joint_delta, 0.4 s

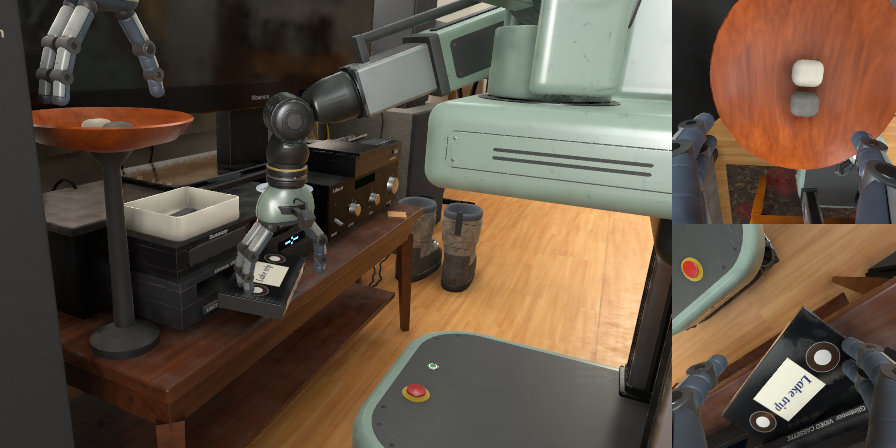R joints -46 70 95 -4 -70 -11, 406 167 83, 4 -5 -100, 52 85 -2, 111, tips 0 -65 145, 12 63 147, -12 65 146. L joints 23 102 97 0 -102 67, 526 368 365, 0 0 -100, 0 -100 0, 126, tips 0 75 145, 12 -74 147, -12 -74 147. Torso joints 395. Camera -11 830 417, 42 -85 -30, -89 -46 4

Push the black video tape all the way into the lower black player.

R517478459529525109499t500500500m500499500
